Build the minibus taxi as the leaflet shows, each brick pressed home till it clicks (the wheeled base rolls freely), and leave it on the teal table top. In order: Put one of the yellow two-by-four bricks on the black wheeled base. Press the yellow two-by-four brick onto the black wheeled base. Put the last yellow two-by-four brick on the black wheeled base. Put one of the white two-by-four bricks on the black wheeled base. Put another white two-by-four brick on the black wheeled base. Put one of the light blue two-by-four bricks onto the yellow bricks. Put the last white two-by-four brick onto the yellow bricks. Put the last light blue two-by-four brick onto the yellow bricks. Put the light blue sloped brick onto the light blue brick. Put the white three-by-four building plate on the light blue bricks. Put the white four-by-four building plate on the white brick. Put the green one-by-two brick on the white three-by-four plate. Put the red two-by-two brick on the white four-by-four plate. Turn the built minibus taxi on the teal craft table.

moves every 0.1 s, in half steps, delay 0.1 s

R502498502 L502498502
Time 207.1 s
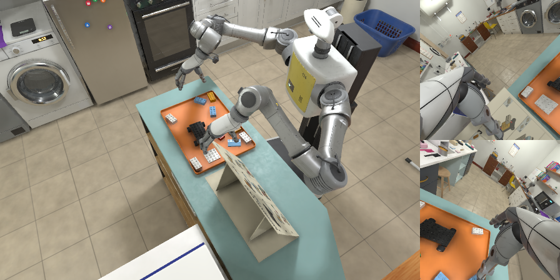C553 R468717500500600500404500474104t509490633i525612635m507613635r489613631e498694589 L499699398500600500597500526104t509510633i525388635m506387635r489387631e584694357

L517498493500496500500
L542498481500490500500
R504498501 L569498467500486500500
L589496457500482500500
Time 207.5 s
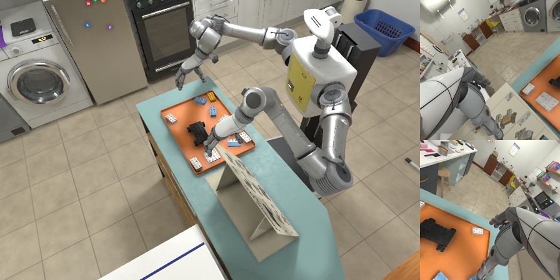C553 R468717500500600500404500474104t509490633i525612635m507613635r489613631e498694589 L507699394500600500595500532104t509510633i525388635m506387635r489387631e592693355

L598496450500478500500
L600498449500478500500
L600498449500478498500
L600498449502476498500
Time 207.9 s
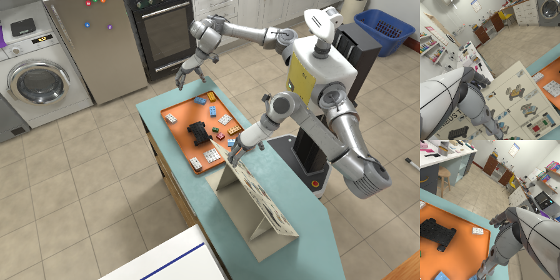C553 R468717500500600500404500474104t509490633i525612635m507613635r489613631e498694589 L528700383499600500588501547104t509510633i525388635m506387635r489387631e621686352

L593496453500478498500
L586494460498482498500e659356591
L580494463500482500500e630378602
L573494464500484502500
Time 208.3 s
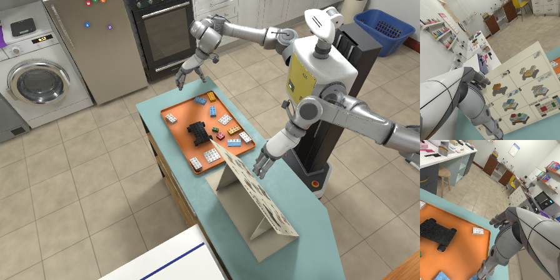C553 R468716500500600500404500474104t509490633i525612635m507613635r489613631e498694589 L546699374500600500580500559104t509510633i525388635m506387635r489387631e654659369

L560498468500486500500e566468554
L534500482500492500500e529494519
L511500494
hold
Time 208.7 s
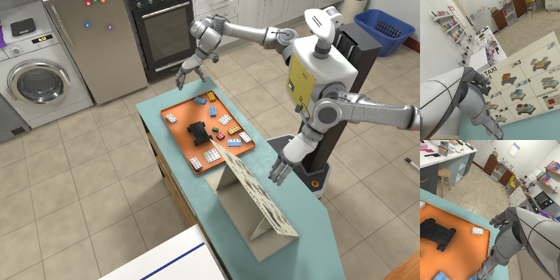C553 R468717500500600500404500474104t509490633i525612635m507613635r489613631e498694589 L554699369500600500577500564104t509510633i525388635m506387635r489387631e664654377

hold
hold
hold
L503496505
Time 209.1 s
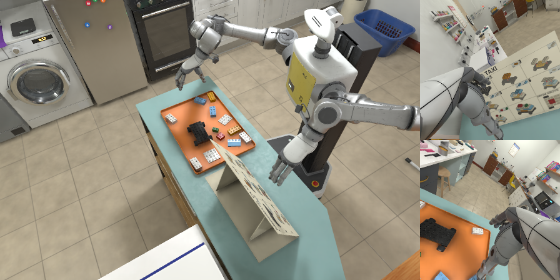C553 R468717500500600500404500474104t509490633i525612635m507613635r489613631e498694589 L554699369500600500576500564104t509510633i525388635m506387635r489387631e664654377

L503496505
L503496505
hold
hold
hold
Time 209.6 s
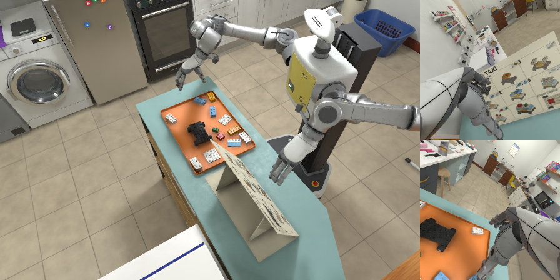C553 R468717500500600500404500474104t509490633i525612635m507613635r489613631e498694589 L554699370500600500577500564104t509510633i525388635m506387635r489387631e664654377

B498502505
B493507519
B486514536
B480519550
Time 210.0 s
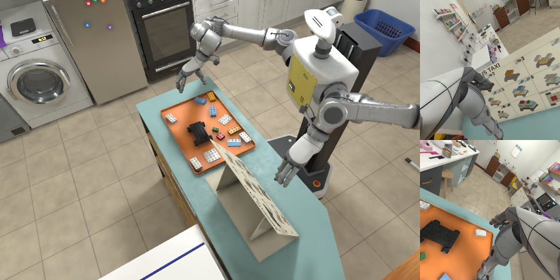C553 R471717490500600500405500468104t509490633i525612635m507613635r489613631e497694580 L565699365501600499573500569104t509510633i525388635m506387635r489387631e675654378

B478521555
B479520552
B484516541
B491509523
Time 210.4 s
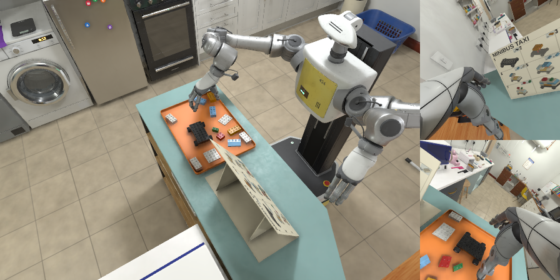C553 R489716460499600501411500455104t509490633i525612635m507613635r489613631e499694554 L599699351499600500562500579104t509510633i525388635m506387635r489387631e704654381

hold
hold
hold
hold
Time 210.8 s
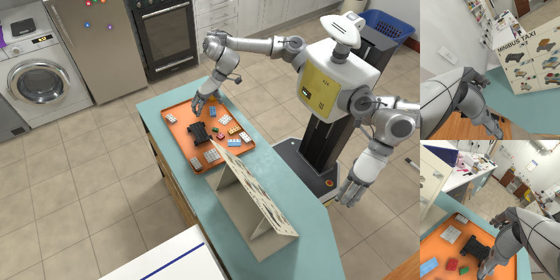C553 R488717459500600500411500454104t509490633i525612635m507613635r489613631e499695552 L600699351500600500561500579104t509510633i525388635m506387635r489387631e706654381

hold
hold
hold
hold
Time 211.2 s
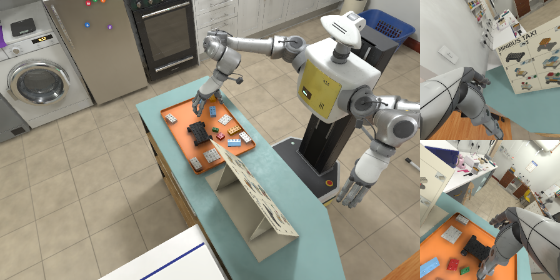C553 R489717459500600500411500453104t509490633i525612635m507613635r489613631e499694552 L601699350500600500561500579104t509510633i525388635m506387635r489387631e707654381

hold
R508500501497500497500
R513502499495502491500
R520506499493502486500e500504504
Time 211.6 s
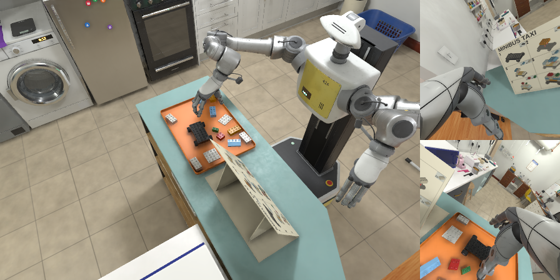C553 R490717458503600499411502454104t509490633i525612635m507613635r489613631e499695552 L601699350500600500561500579104t509510633i525388635m506387635r489387631e707654381

R527510498489502480500e501506513
R534512497485504474500e501512513
R540510497481506468500e501518518
R547508496479510461500e501522518
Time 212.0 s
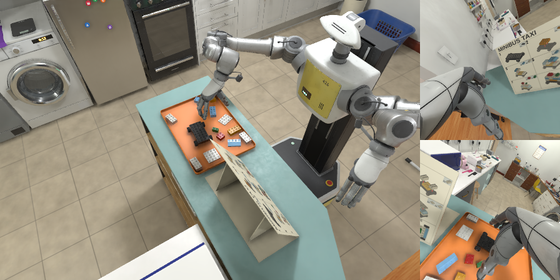C553 R498720457521597488411513456104t509490633i525612635m507613635r489613631e499697556 L601699350500600500561500579104t509510633i525388635m506387635r489387631e707654381

R554504496479512452500e502526522
R560498496475514444500e504526528
R562488497475518440500e505528530
R561476499476524432500e505528530
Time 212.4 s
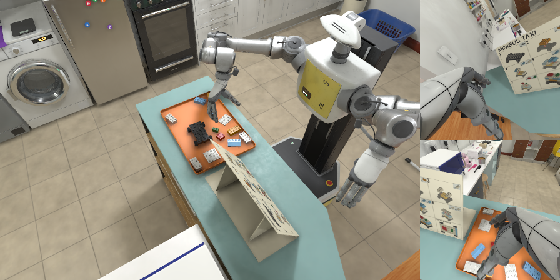C553 R512719455553579469417540461104t509490633i525612635m507613635r489613631e500702561 L601699350500600500561500579104t509510633i525388635m506387635r489387631e707654381

R559462498476526421500e508528538
R551450502477530415500e510530539
R539438505480534407500e511534537
R524428510485536399500e513536538
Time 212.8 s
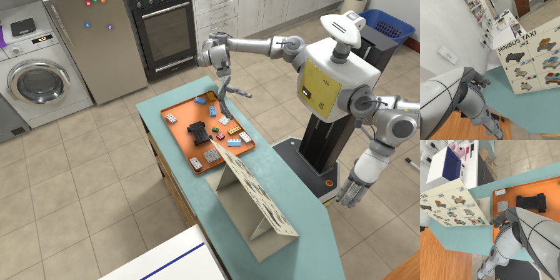C553 R524707453577531445446578468104t509490633i525612635m507613635r489613631e502708569 L601699350500600500561500579104t509510633i525388635m506387635r489387631e707654381

R504418512488538391500e514534538
R479414515493538385500e518530546
R452416521496538377500e520534545
R428422527499538372500e522534546
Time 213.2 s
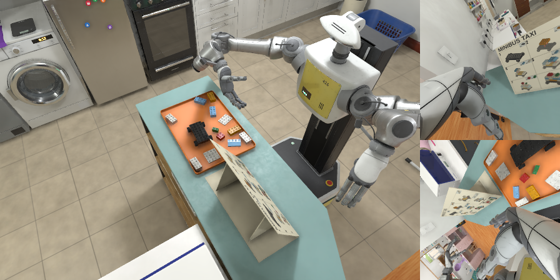C553 R519687455556469423514595471104t509490633i525612635m507613635r489613631e506713578 L601699351500600500561500579104t509510633i525388635m506387635r489387631e707655381

R408430529499536370500e523530544
R396440526498532367500e520526536
R398444516493526374500e514522523
R408454503491524386500e507516509
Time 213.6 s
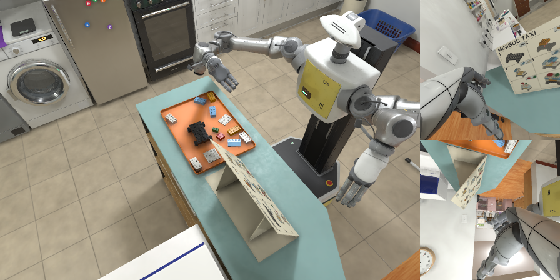C553 R496672459492446417579548461104t509490633i525612635m506613635r489613631e510717586 L601699351500600500561500579104t509510633i525388635m506387635r489387631e707655381

R424468490493520396500e501510498
R439488481498514404500e497506492
R449510477504510406500e496504490
R457526478512506408500e495494491
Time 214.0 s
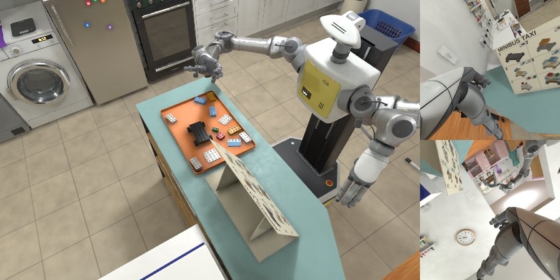C553 R479670455449469420586484451104t509490633i525612635m506613635r489613631e509717586 L601699351500600500561500579104t509510633i525388635m506387635r489387631e707654381

R466538482515502411500e497490497
R477544486519500413500
R494548489522496414500
R500558496529498414500e498482499
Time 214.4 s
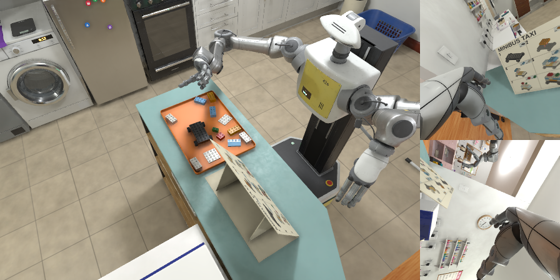C553 R473681451445517418561442446104t509490633i525612635m506613635r489613631e509713586 L601699351500600500561500579104t509510633i525388635m506387635r489387631e707654381

R502570505536502422500e499482502
R502580522545506438500e502486505
R497576538551508456500e501490503
R499570549550506467500e499494502 Le498506495
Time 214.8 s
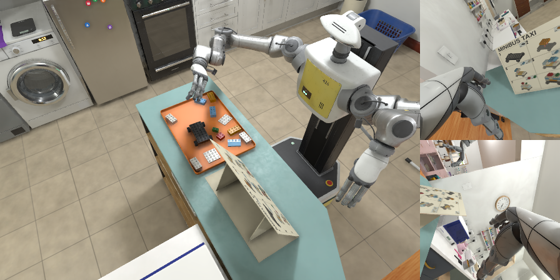C553 R473700456461564434529440425104t509490633i525612635m506613635r489613631e509711587 L601699351500600500561500579104t509510633i525388635m506387635r489387631e707653381

R506562554548502472500e500496500
R515554558546498473500e498496499 Le497504497
R523546559542496476500e499498497
R527540561541494478500e499498497 Le498508495
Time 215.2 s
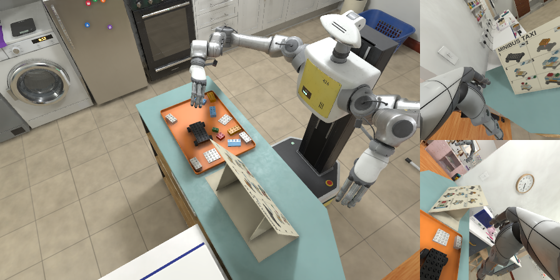C553 R476714469476588459520463409104t509490633i525612635m506613635r489613631e510711588 L601699351500600500561500579104t509510633i525388635m506387635r489387631e707654381

R530528560538490481500e497492497
R530524558534490481500e499496497
R530516553530490484500e498500495 Le497498497
R530512549527488487500e497500497
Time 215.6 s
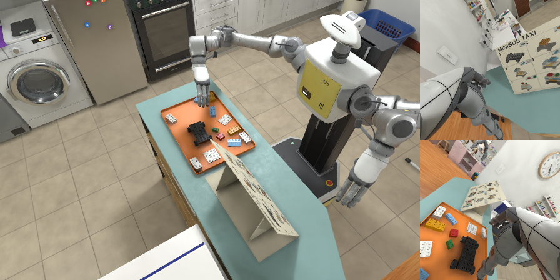C553 R483720482490598481523484404104t509490633i525612635m506613635r489613631e510709588 L601699351500600500561500579104t509510633i525388635m506387635r489387631e707654381

R527510546522488488500e498502495 Le498508495
R521502539519490491500e498498495
R517502533516492492500e498496495
R515504526513494495500e498502495
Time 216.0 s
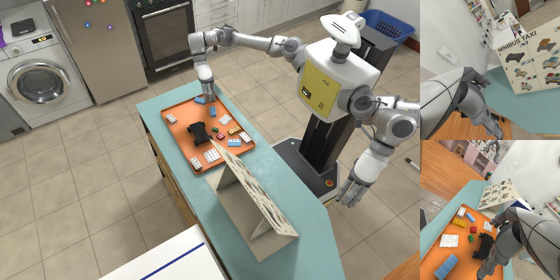C553 R488722492498600495530496405104t509490633i525612635m506613635r489613631e510709589 L601699351500600500561500579104t509510633i525388635m506387635r489387631e707654381

R510500517508496497500e498502495 Le497508497
R506500511505498498500e497502497
Le498506495
hold
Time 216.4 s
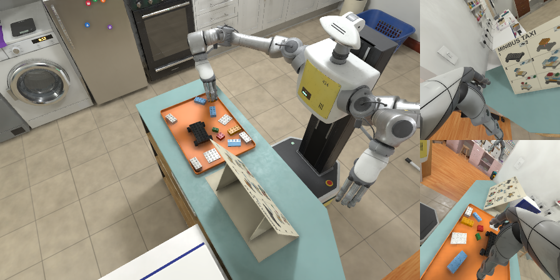C553 R489722494500600500532500405104t509490633i525612635m506613635r489613631e510709589 L601699351500600500561500579104t509510633i525388635m506387635r489387631e707655381

hold
hold
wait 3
R504496502
hold
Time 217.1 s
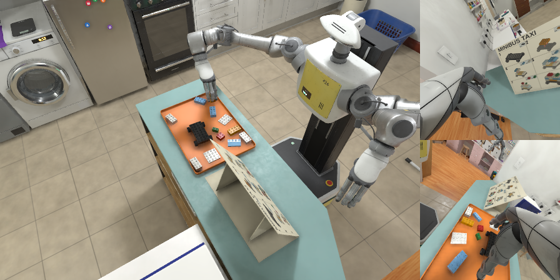C553 R489722494500600500532500405104t509490633i525612635m506613635r489613631e510709589 L601699351500600500561500579104t509510633i525388635m506387635r489387631e707654381

hold
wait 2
Ri498500500m499486500r500495501
Ri495500500m498458489r499471498
Ri493500500m499440463r499437474
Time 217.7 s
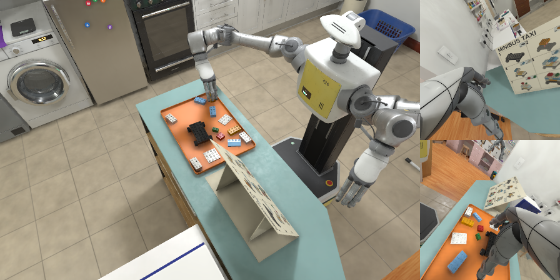C553 R489722494500600500532500405102t509490633i524612635m506604635r489610632e510709589 L601699351500600500561500579104t509510633i525388635m506387635r489387631e707654381

Ri494500499m501453448r501439447
Rm502479459r505467448
Rm501496481r502494470
Rr500499491
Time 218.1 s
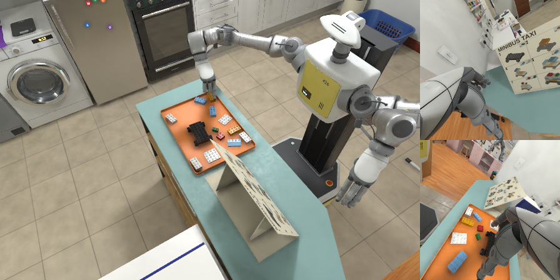C553 R489722494500600500532500405072t509490633i517608636m507548583r489544579e510709589 L601699351500600500561500579104t509510633i525388635m506387635r489387631e707654381

Rr500499495
R503506510t501505501i499500500m500500499
R503526534t501508501i499497500
R502546559t502510501i500493500
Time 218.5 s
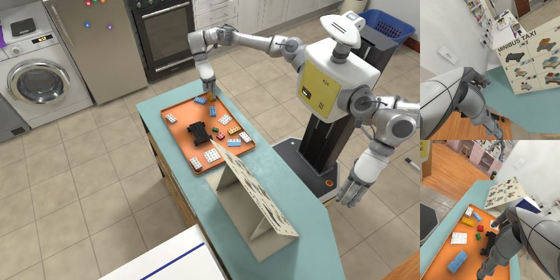C553 R489723496500600500532500405068t509493634i516607636m506547580r489543572e512710592 L601699350500600500561500579104t509510633i525388635m506387635r489387631e707654381

R501562581498500499500t501510500i500491500
R502572594t501509500i500491499
R504576597499500497500t502509497i500491496
R503578592t502509493i500490492
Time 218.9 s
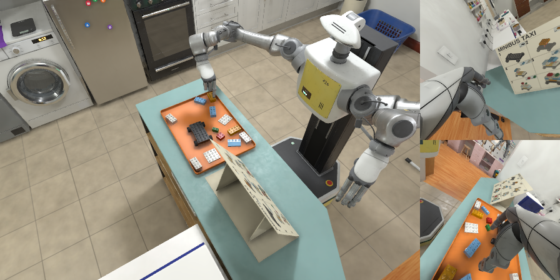C553 R489737513500600499532499405050t511505634i516595635m507547580r489543572e525712609 L601699351500600500561500579104t509510633i525388635m506387635r489387631e707654381

R501582581500500500500t502508492i500495495
R502578564500500500500i500496495
R504566538t501504497i500498499
R501544518t500508500i501490498m500500498r500501498
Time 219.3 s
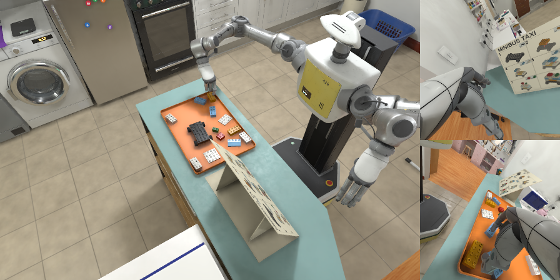C553 R490754529501600497532497405036t514515626i516586628m507547580r489543572e535714618 L601699351500600500561500579104t509510633i525388635m506387635r489387631e707654381

R502520505t500500499i500499498m500499500r500501500
R502504501t499502501i500497499
Rt500510499i501491498m500500498r500500498
Rt500499498i500502499m500501500r500499500
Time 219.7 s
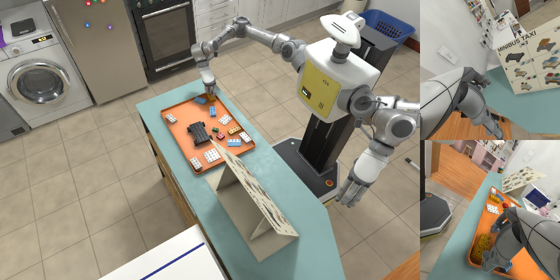C553 R490759530501600498532498405030t514518626i517582626m507547580r489544571e535715619 L601699351500600500561500579104t509510633i525388635m506387635r489387631e706654381

R502502501t499501499i500500499r500500499
R502516501t499496497i499505498m500500502r500500502
R502524501t499497500i499504500r500500501
R502524501
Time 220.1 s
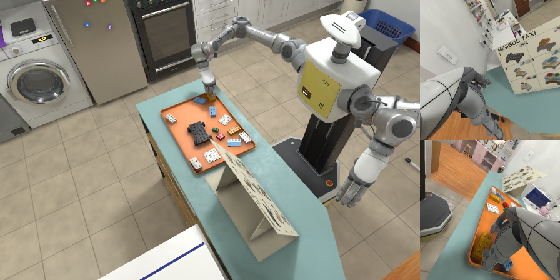C553 R490761530501600498532498405028t515520623i516581624m507547580r489544571e535716619 L601699351500600500561500579104t509510633i525388635m506387635r489387631e706654381

R502518501
Rt500499500
hold
hold
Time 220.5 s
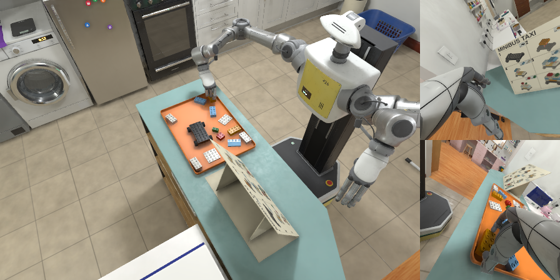C553 R490764530501600498532498405032t514517624i516585625m507547580r489543571e536718619 L601699351500600500561500579104t509510633i525388635m506387635r489387631e706654381

R502500501t501502498i501497498
Rt501504498i501495498
Ri501495499
R503500499t500500501i500499500
Rt500503500i500496499m500500498r500500498
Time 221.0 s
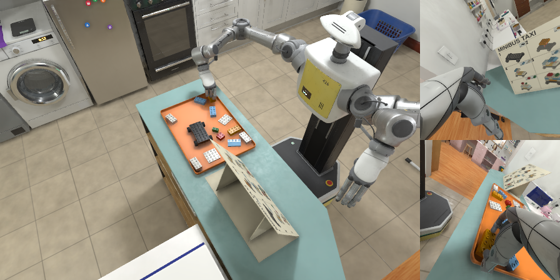C553 R490765530501600498532498405028t515520622i517581624m507547580r489543571e536718618 L601699351500600500561500579104t509510633i525388635m506387635r489387631e706654381

Rt500504499m500500496r500500497
Rt500505499i500496499r500500497
R502498501t500505499m500500497r500500497
R502492501t500505499m500500497r500500497
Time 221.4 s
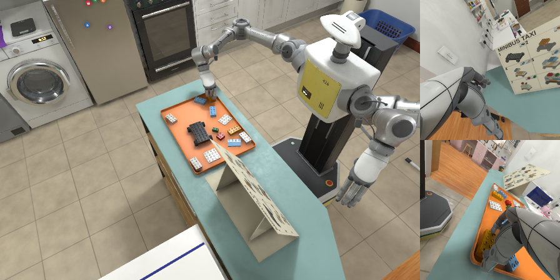C553 R490765530501600498532498405028t515520622i517580623m507547576r489543568e536718618 L601699351500600500561500579104t509510633i525388635m506387635r489387631e706654381

R502482501t500505499m500500497r500500497
R500462494500498500500t500505499i501495499m500500497r500500497
R498446478t500505499m500500497r500501497
R492454440500498500500
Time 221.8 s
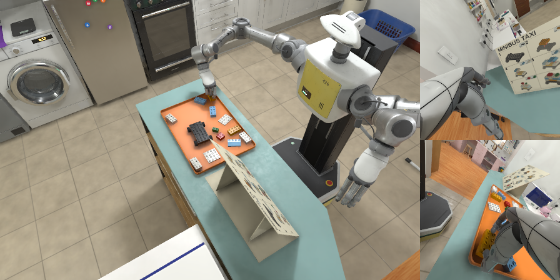C553 R489759529501600498532498405028t515520622i517580624m507547573r489544564e534716617 L601699351500600500561500579104t509510633i525388635m506387635r489387631e706654381

R485472405498496499500t500505499m500501498
R479480388t500505499m500501498r500501499
R479482383499496502500
R481480384499496502500
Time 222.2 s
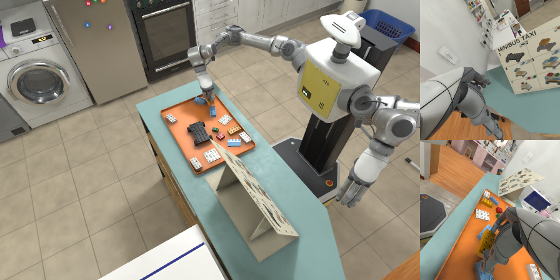C553 R486753509502600498535497406028t515520622i517580624m507548570r489545562e519723600 L601699351500600500561500579104t509510633i525388635m506387635r489387631e706654381

R483480385499496502500
R482482387499496502500
R482484387499496502500
R482488391497496501500
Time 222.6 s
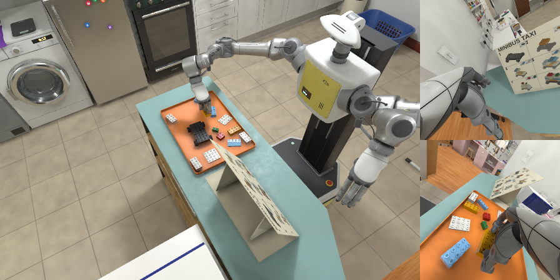C553 R482750484502600499538498408029t515520622i517580624m507548569r489545562e507726576 L601699351500600500561500579104t509510633i525388635m506387635r489387631e707654381

R484496403
R489512433498498504500
R495524465
R497520490497500501500
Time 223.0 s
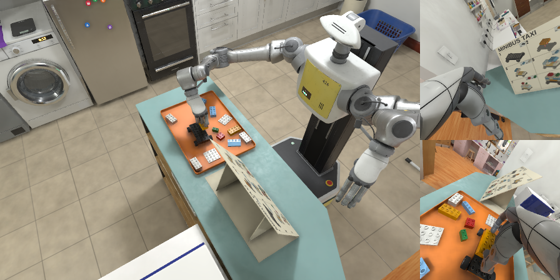C553 R479751465501600499540498409029t515520622i517580624m507548569r489545562e503727561 L601699350500600500561500579104t509510633i525388635m506387635r489387631e707654381

hold
R501500503
hold
R502500501
